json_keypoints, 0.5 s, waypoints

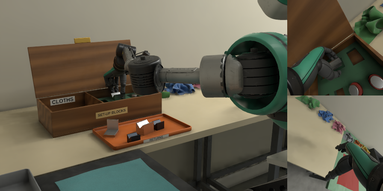R 434 -347 135, 0 0 -100, 100 0 0, 96, tips 15 -12 123, 21 106 124, 4 106 125, -13 107 122, -28 104 102. L 735 258 75, 1 -1 -100, -100 -3 -1, 42, tips 14 -17 124, 23 -76 125, 6 -73 125, -10 -43 56, -22 -41 51. Base. Camera -450 815 434, 84 -48 -27, -50 -87 -1
{"right": {"points": [434.2, -347.2, 255.0, 376.2, -347.2, 135.0, 492.2, -347.1, 135.0], "thumb": [14.9, -12.0, 123.1], "index": [21.1, 105.6, 124.2], "middle": [3.9, 106.3, 125.3], "ring": [-12.5, 106.7, 121.6], "little": [-28.2, 104.3, 102.2]}, "left": {"points": [733.6, 258.8, 195.3, 703.9, 256.9, 75.0, 766.1, 258.6, 75.6], "thumb": [14.2, -17.5, 124.1], "index": [23.3, -76.0, 125.4], "middle": [5.7, -73.3, 124.7], "ring": [-10.2, -43.0, 56.2], "little": [-21.8, -41.3, 50.9]}, "base": [0.0, 0.0, 0.000]}

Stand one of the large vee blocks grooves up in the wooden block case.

{"right": {"points": [435.1, -347.3, 254.5, 377.0, -347.3, 134.5, 493.0, -347.3, 134.5]}, "left": {"points": [735.2, 258.7, 203.9, 703.7, 256.7, 83.6, 768.6, 258.4, 84.2], "thumb": [14.4, -17.1, 124.1], "index": [23.3, -74.8, 125.6], "middle": [5.2, -80.6, 124.6], "ring": [-10.6, -42.5, 55.8], "little": [-21.4, -41.3, 50.8]}, "base": [0.1, 0.0, -0.001]}
